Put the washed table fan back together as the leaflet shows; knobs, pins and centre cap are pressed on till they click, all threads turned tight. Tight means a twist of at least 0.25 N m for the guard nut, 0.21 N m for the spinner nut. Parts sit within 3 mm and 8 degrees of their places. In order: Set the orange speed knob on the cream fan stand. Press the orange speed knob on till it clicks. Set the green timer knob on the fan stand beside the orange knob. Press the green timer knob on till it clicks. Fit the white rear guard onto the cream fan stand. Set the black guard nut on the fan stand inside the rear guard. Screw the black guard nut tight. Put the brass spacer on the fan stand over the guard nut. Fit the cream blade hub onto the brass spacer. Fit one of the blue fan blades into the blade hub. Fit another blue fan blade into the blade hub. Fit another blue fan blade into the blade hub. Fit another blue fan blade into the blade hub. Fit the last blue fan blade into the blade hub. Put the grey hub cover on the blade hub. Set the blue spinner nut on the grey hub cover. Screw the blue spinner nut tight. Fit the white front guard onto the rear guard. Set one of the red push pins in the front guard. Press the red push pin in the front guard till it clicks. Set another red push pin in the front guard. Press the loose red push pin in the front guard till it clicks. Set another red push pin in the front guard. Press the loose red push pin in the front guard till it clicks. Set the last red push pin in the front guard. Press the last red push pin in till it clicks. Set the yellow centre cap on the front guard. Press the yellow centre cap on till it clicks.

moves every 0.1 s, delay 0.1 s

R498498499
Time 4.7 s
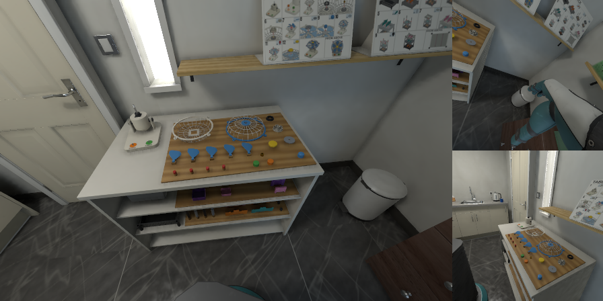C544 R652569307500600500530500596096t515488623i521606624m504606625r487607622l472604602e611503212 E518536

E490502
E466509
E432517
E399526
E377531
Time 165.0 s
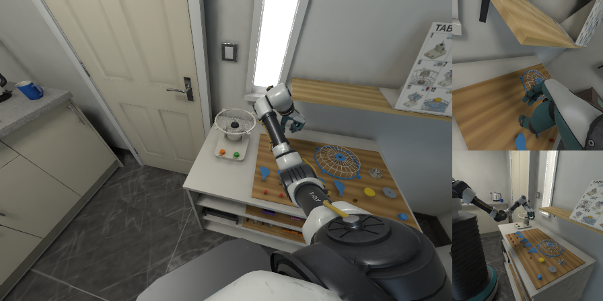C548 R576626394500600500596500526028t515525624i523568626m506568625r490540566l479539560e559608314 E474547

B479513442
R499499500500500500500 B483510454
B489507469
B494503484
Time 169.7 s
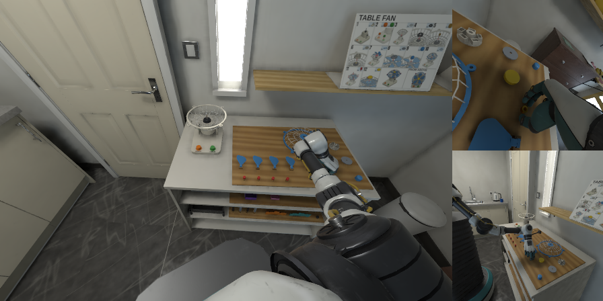C548 R627672370500600500595500470021t515528624i524564626m506564625r490540566l479539560e584609299 E474547

Rt500503500i500494500m500495500
Ri500494500m500495500
Rt500503501i499493500m500495500
Rt500503500i499493499m500495500
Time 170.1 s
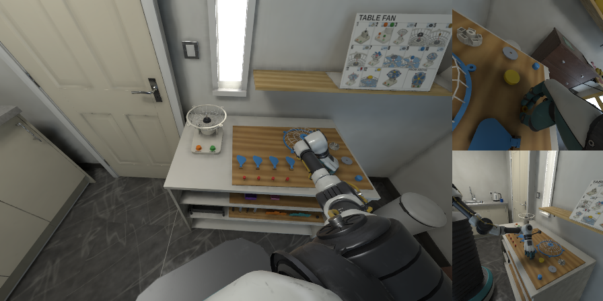C548 R627672370500600500595500470013t515531624i524559626m506559625r490540566l479539560e584609298 E474547

Rt500504500i500493499m500495500
Rt500502499i500497499m500499499
Rt500507498i499496498m500498498r500500499l500500499
Rt501511497i498495498m500497498r500500497l500500497
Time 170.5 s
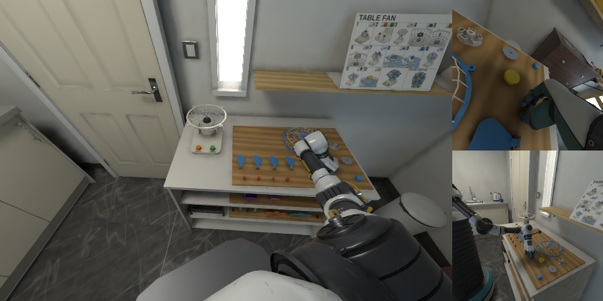C548 R627672370500600500595500470008t515531625i525554626m506555625r490540566l479539560e584609298 E474547

Rl501500497
Rr500500497
Rm500496498r500500497l501501498
Rl501500498
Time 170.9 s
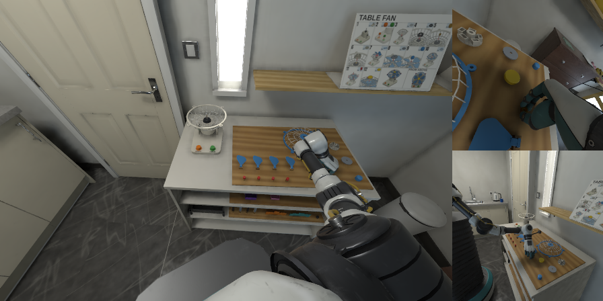C548 R627672370500600500595500470007t515533624i524554626m506556625r490540563l479539557e584609298 E474547

Rr500500497l500500498
Rr500500497l500500498
R500494498
R499485498r500501497l500501498
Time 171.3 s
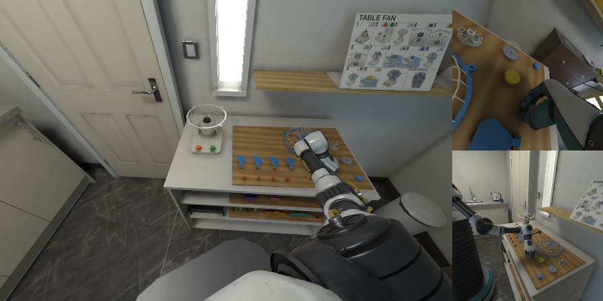C548 R627672370500600500595500470007t515533624i524554626m506555625r490540559l479540554e585609298 E474547

R499472499
R498460500
R488456505500499500500r499501499l500501499
R472458512500496500500
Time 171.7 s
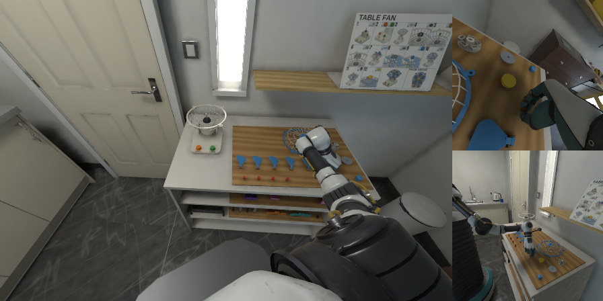C548 R626662370500600500595500470007t515533624i524555626m506555625r490541557l479541552e591606296 E474547

R454467521500494500500
R444473526500492500500t502509497r500501499l500501499
R439477529500492500500
R440478529500492500500
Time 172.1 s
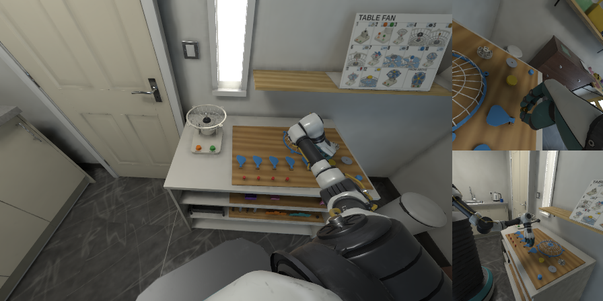C548 R610650377500600500597500478007t515533624i524555626m506555625r490542556l478542551e580609303 E474547

R440478529500492500500
R441478528500492500500
R441479528500488500500
R440479528500482500500
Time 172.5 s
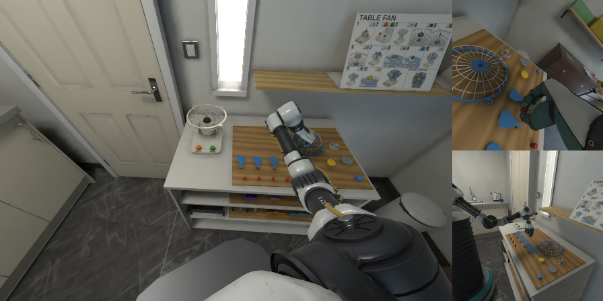C549 R588643388500600500599500488007t516533624i524555626m506555625r490542556l478542551e560609312 E474547

R441479527500476500500
R442479527500472500500
R442478527501469500500
R442479527501468500500
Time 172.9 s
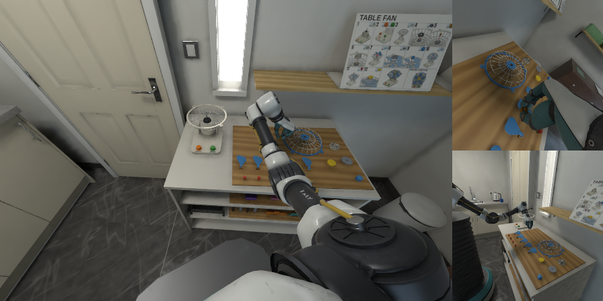C549 R566636399500600499598500519007t516533624i524555626m506555625r490542556l478542551e545607316 E474547

R442479527501468500500
R442479527500467500500
R446480525500469500500
R455482521500474500500
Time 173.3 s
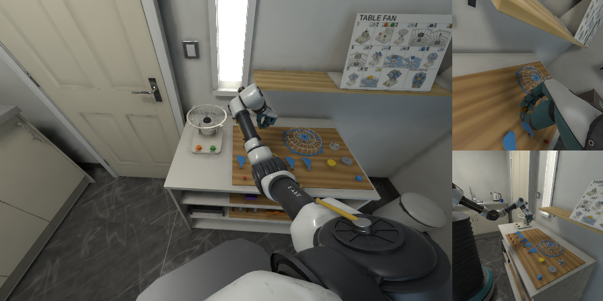C549 R545628409501600499582500558007t516533624i524555626m506555625r490542556l478542551e534603319 E474547

R468487515501482501500
R483492507501491501500
hold
hold
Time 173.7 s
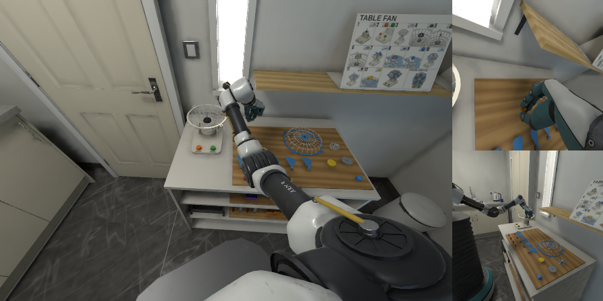C549 R534624415500600500568500573007t516533624i524555626m506555625r490542556l478542551e530600320 E474547

hold
R500498498500500500500
B501500501
B506499510
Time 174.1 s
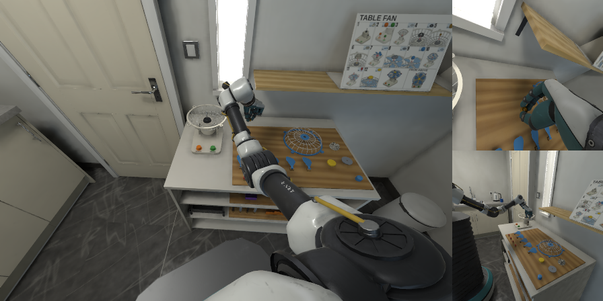C549 R534624415500600500568500573007t516533624i524555626m506555625r490542556l478542551e529600320 E474547

B515497527
B525495545
B534494558
B537493564
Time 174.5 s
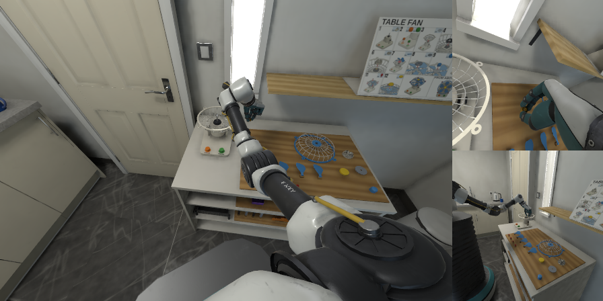C548 R534624416500600500568500573007t516533624i524555626m506555625r490542556l478542551e529600322 E474547

B536493563
B530495553
B521497537
B510498518
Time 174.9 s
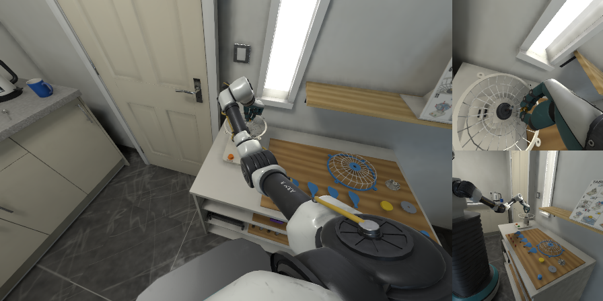C549 R534625413500600499568500573007t516533624i524555626m506555625r490542556l478542551e530600318 E474547

hold
R503497496
hold
hold
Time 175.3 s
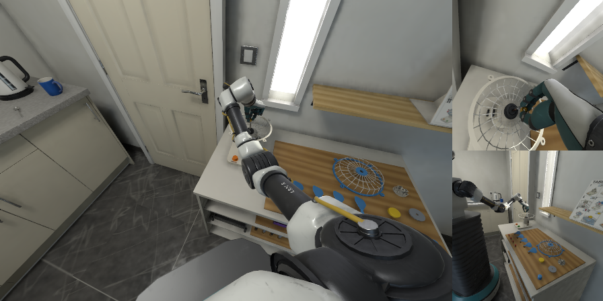C548 R534624414500600500568500573007t516533624i524555626m506555625r490542556l478542551e530601320 E474547

hold
hold
hold
hold
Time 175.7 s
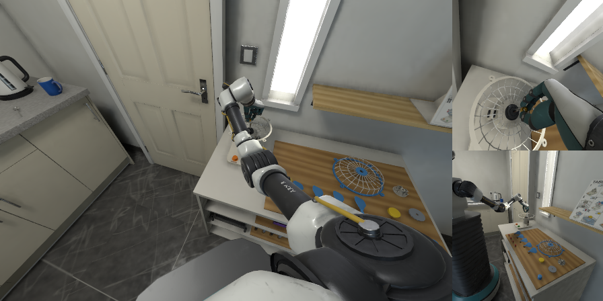C549 R534625415500600500568500573007t516533624i524555626m506555625r490542556l478542551e530600320 E474547

hold
hold
hold
R503503503
R507508505
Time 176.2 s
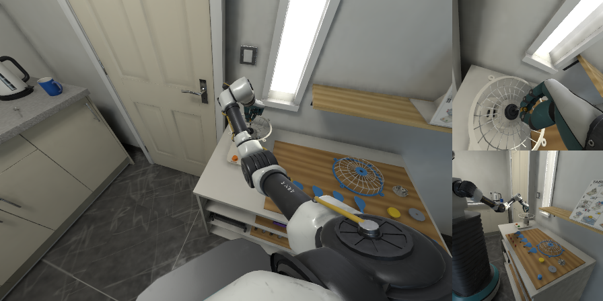C549 R534625415500600500568500573007t516533624i524555626m506555625r490542556l478542551e530600320 E474547

R508508505
hold
hold
R499497498
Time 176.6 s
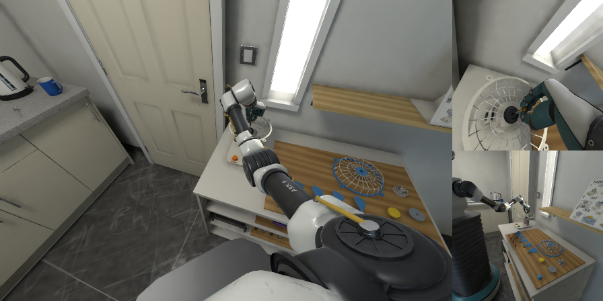C549 R536628417500600500568500573007t516533624i524555626m506555625r490542556l478542551e531600321 E474547

hold
hold
R499502498
R499506498
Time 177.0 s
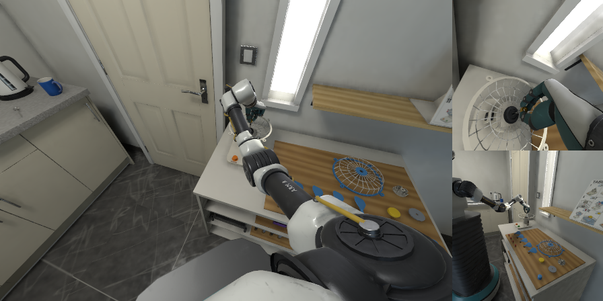C549 R536627417500600500568500573007t516533624i524555626m506555625r490542556l478542551e531600321 E474547

R499508498
R499506499
R500503499
hold
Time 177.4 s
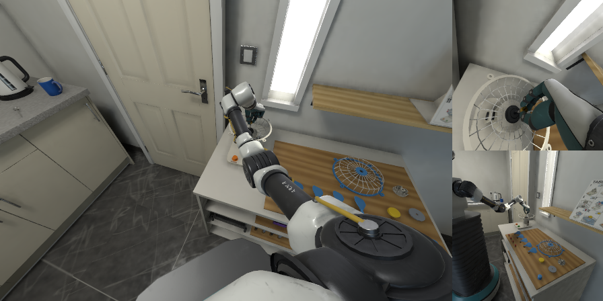C549 R536631416500600500568500573007t516533624i524555626m506555625r490542556l478542551e531600320 E474547

hold
hold
R499505498
R499513498
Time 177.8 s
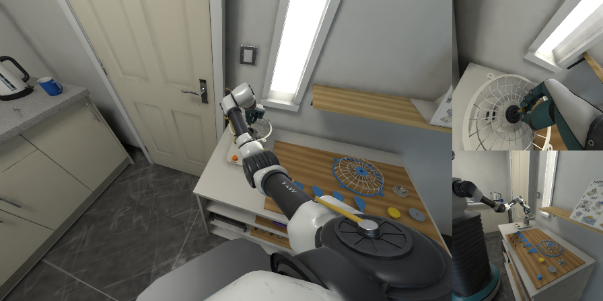C549 R536631417500600500568500573007t516533624i524555626m506555625r490542556l478542551e531601320 E474547

R499520498
R500520499
R500517499
R500512498
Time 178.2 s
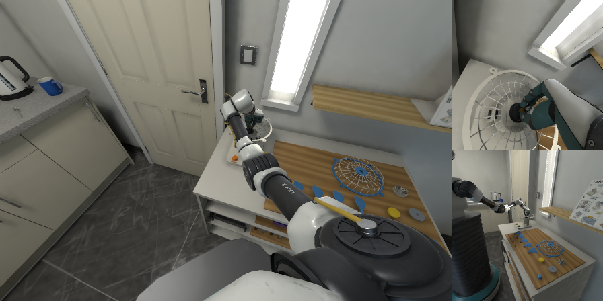C549 R536639417500600500568500573007t516533624i524555626m506555625r490542556l478542551e531602319 E474547

R499506498
hold
hold
Rt500506499i499495498m500497499
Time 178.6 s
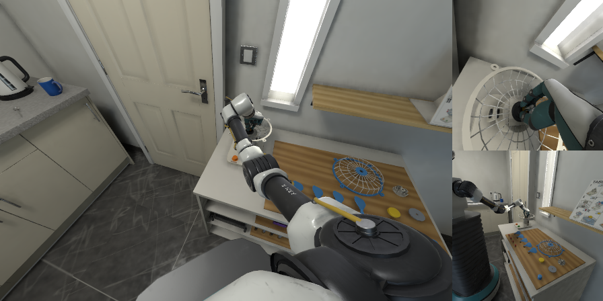C549 R536641417500600500568500573007t516533624i524555626m506555625r490542556l478542551e531603319 E474547

Rt500502500i500498500m500499500
Rt500499500i500501500m500501500
Rt500497500i500504500m500503500
Rt500495500i500506500m500505500
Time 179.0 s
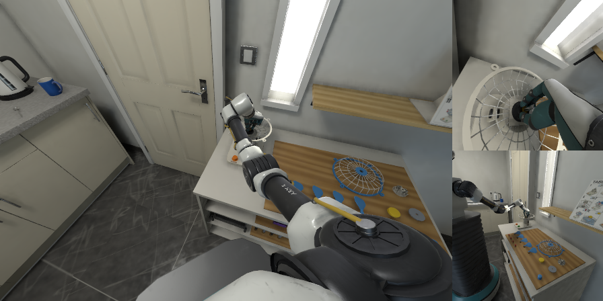C549 R536641417500600500568500573010t515531624i524556626m506557625r490542556l478542551e531603319 E474547

Rt500492500i499513499m500511500r500500503l500498503
Rt500497500i499510499m500509500r500499504l501497505
Rm500505500r500498507l500499503
Rt500502500i500501500r500500504l501499505
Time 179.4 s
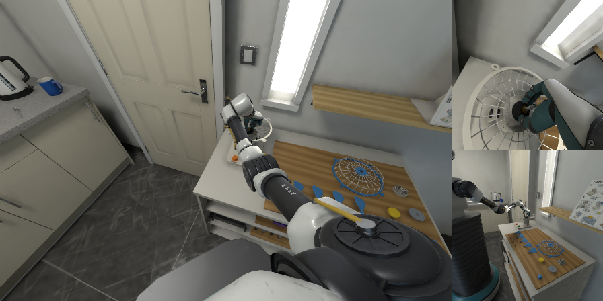C549 R536641416500600500568500573026t515526624i523568625m507566625r490541560l478540555e531603319 E474547

Ri500499500r500500504
R500497498r500500502l501499504
R500489498r500500502
R500480499r500500502
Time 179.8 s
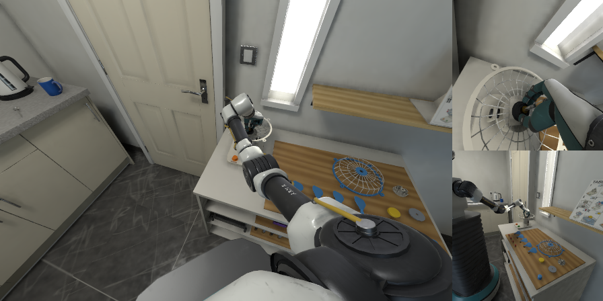C549 R536641416500600500568500573024t515527625i523567625m506566625r490541564l479539559e531603318 E474547

R499469499
R499465499r500499501
R500467498
R500473498
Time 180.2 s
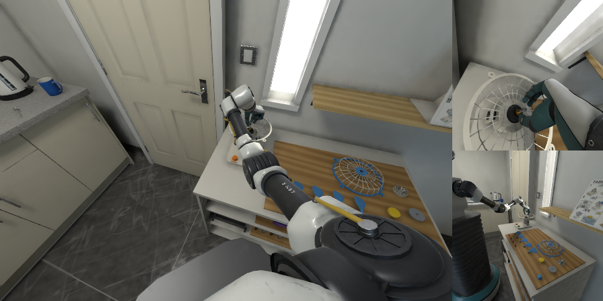C549 R536630417500600500568500573024t515527625i523567625m506566625r490540566l479539559e531600320 E474547

R500484498
hold
hold
hold
R514497494500499500500t500488500i500512500m500512500
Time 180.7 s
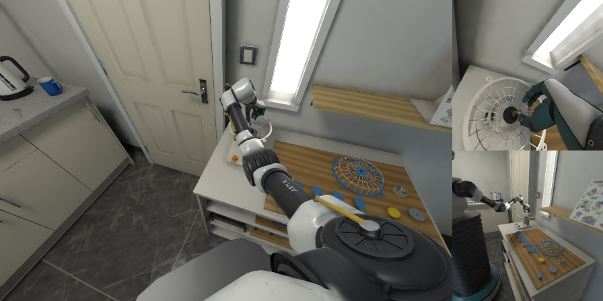C549 R536626416500600500568500573024t515527625i523567625m506566625r490540566l479539559e531599321 E474547

R529497489500496500500t500480500i500520500m500520500
R548498484500493500500i500517500
R557500481500491500500
R564505479500490500500
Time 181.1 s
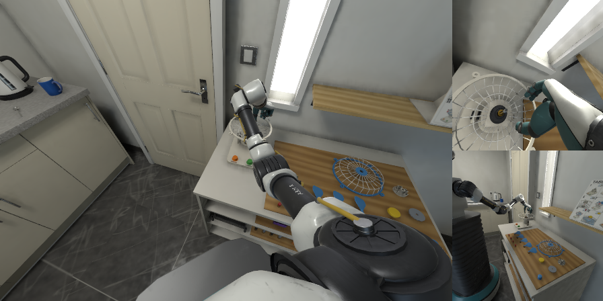C549 R551626412500600500562500578062t515508625i524585625m507585625r490540566l479539559e545606317 E474547

R563511479500488500500
R559521481500483500500
R555529482500477500500
R550538483500473500500
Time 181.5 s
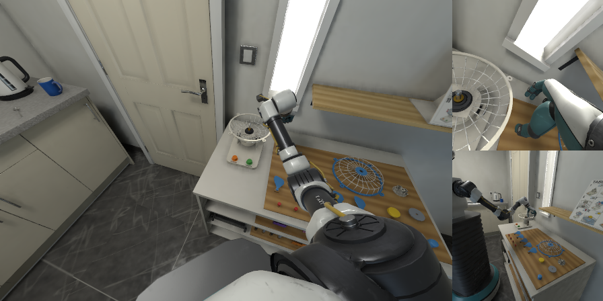C549 R573634406500600500545500589064t515507624i524586625m507586625r490540566l479539559e573609307 E474547

R546541484500473500500
R545545484500473501500
R544544485501474501500
R539539487501477501500
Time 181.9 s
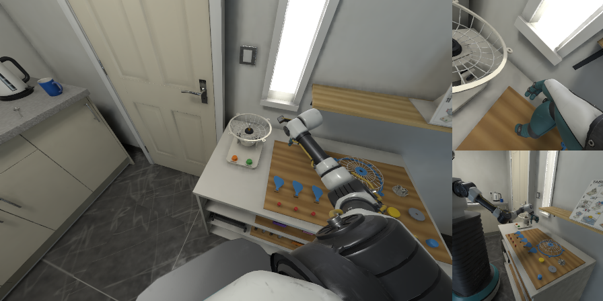C548 R590650400500600499511501599064t515507624i524586625m507586625r490540566l479539559e595603295 E474547

R531531490501482500500
R518517494
R507506497500496500500
hold
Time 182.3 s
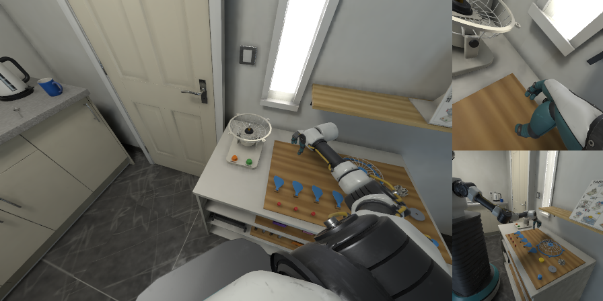C548 R599659398500600500495500600064t515507624i524586625m507586625r490540566l479539559e598600293 E474547

hold
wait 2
R499499499
hold
R498499498
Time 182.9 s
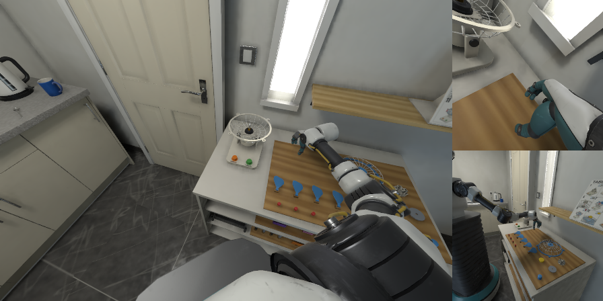C548 R599659398500600500495500600064t515507624i524586625m507586625r490540566l479539559e598600294 E474547

hold
hold
R500498499
hold
B499499499
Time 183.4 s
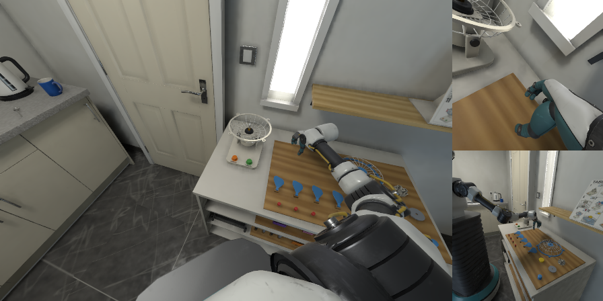C548 R599659398500600500495500600064t515507624i524586625m507586625r490540566l479539559e598600293 E474547

B498496496
B495490491
B492485485
B488480480
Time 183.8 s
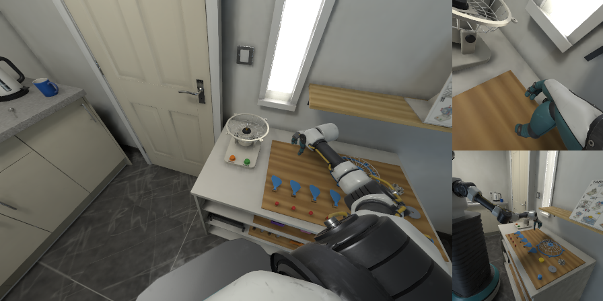C549 R600659398500600500495500600064t515507624i524586625m507586625r490540566l479539559e600600293 E474547

B486475476
B483471473
B481468469
B480466466
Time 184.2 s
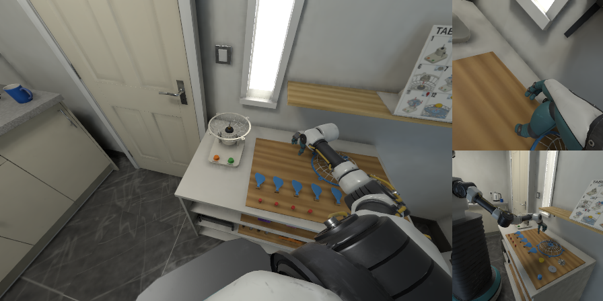C549 R599659398500600500495500600064t515507624i524586625m507586625r490540566l479539559e599600293 E474547

B479465465
B479464464
B478463463
B479464464
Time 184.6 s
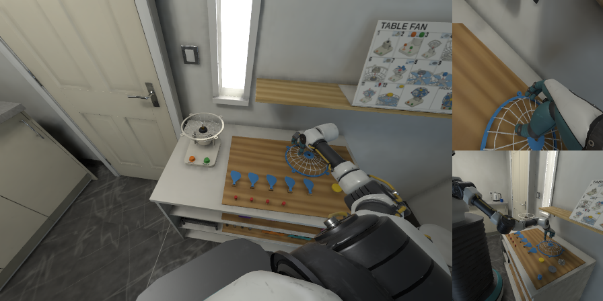C549 R599659398500600500495500600064t515507624i524586625m507586625r490540566l479539559e598600293 E474547

B479465466
B480467467
B482469470
B484472473
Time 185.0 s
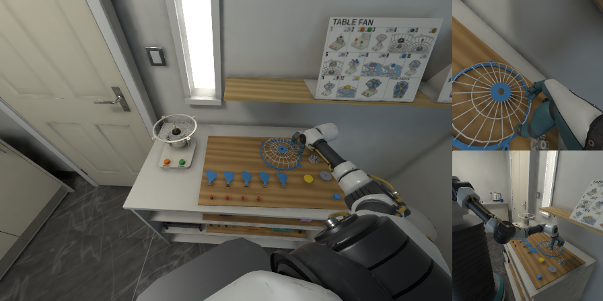C548 R598659398500600500495500600064t515507624i524586625m507586625r490540566l479539559e598600293 E474547

B486477477
B489482482
B492486487
B496491492
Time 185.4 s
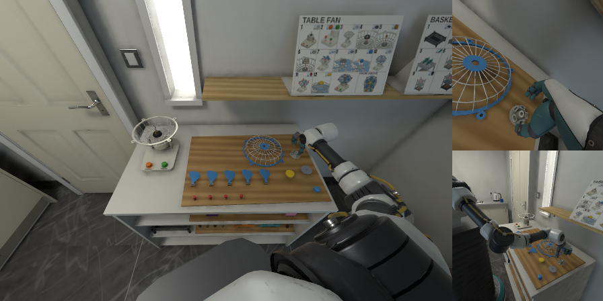C548 R598659398499600500495500600064t515507624i524586625m507586625r490540566l479539559e598600293 E474547

hold
hold
hold
hold
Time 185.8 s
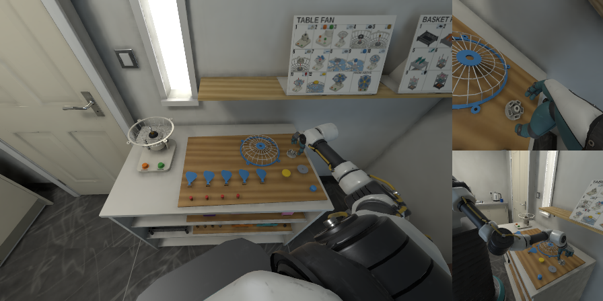C549 R598659398500600500495500600064t515507624i524586625m507586625r490540566l479539559e599600293 E474547

hold
R500500499
R499508501
R497516504
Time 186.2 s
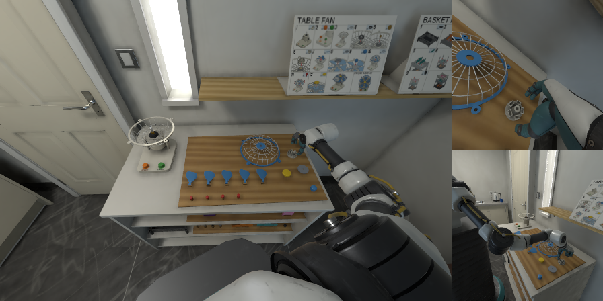C548 R599660398500600500495500600064t515507624i524586625m507586625r490540566l479539559e597601294 E474547

R496522504
R497521503
R499520501
R499516500
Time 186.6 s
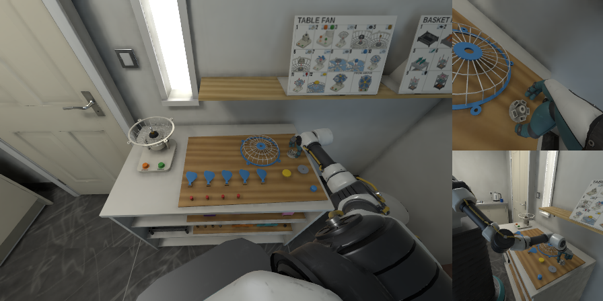C549 R598668399500600500495500600064t515507624i524586625m507586625r490540566l479539559e592605296 E474547

R499510498
R499503498
hold
Rt500505500i500495500m500495500
